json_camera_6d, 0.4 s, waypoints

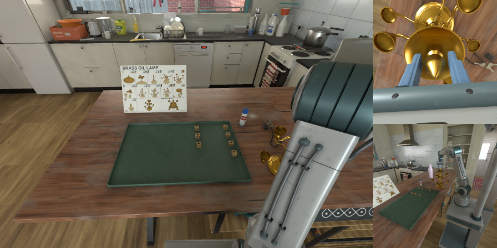R 459 -14 572, -1 76 65, -52 -56 64, 39. Base. Camera 1543, 0 -76 -65
{"arm": {"position": [0.459, -0.014, 0.572], "rotation": [-0.854, 0.336, -0.398, -0.521, -0.561, 0.643], "gripper": 0.039}, "base": [0.000, 0.000, 0.000]}

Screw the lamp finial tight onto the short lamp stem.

{"arm": {"position": [0.459, -0.015, 0.572], "rotation": [-0.803, 0.385, -0.454, -0.596, -0.527, 0.606], "gripper": 0.023}, "base": [0.000, 0.000, 0.001]}
